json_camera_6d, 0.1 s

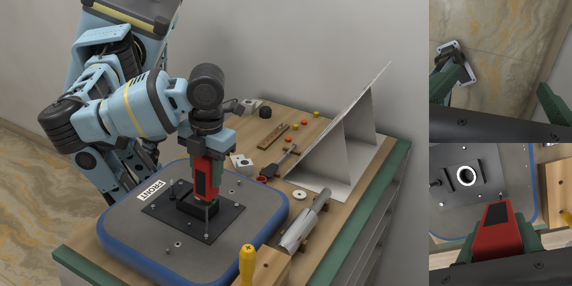R -17 71 929, -1 84 54, 82 31 -47, 42. L -298 208 2102, -3 79 61, 56 -49 67, 110. Base. Camera 1648, 0 -84 -54
{"right": {"position": [-0.017, 0.071, 0.929], "rotation": [0.566, -0.440, 0.697, 0.824, 0.312, -0.473], "gripper": 0.042}, "left": {"position": [-0.298, 0.208, 2.102], "rotation": [-0.828, -0.366, 0.424, 0.559, -0.494, 0.665], "gripper": 0.110}, "base": [0.000, 0.000, 0.000]}

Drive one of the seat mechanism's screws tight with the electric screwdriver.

{"right": {"position": [-0.018, 0.070, 0.929], "rotation": [0.566, -0.441, 0.697, 0.824, 0.312, -0.472], "gripper": 0.032}, "left": {"position": [-0.298, 0.208, 2.102], "rotation": [-0.828, -0.366, 0.424, 0.559, -0.494, 0.666], "gripper": 0.110}, "base": [0.000, 0.000, 0.000]}
